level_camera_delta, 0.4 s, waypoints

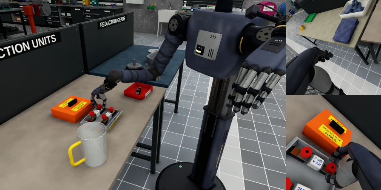R -237 598 962, 0 100 1, -94 0 35, 32, tips 15 23 124, 24 70 125, 6 71 125, -10 41 65, -21 40 59. L 245 212 391, 0 100 0, 82 0 58, 96, tips 15 12 123, 21 -106 124, 4 -106 125, -13 -107 122, -28 -104 102. Base. Camera 659, 1 48 88, 100 -2 0

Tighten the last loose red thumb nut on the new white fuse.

R501500499498397500499t500500500i500500500m500501500r500500501l500500501 L500500500500500500500 B500500500
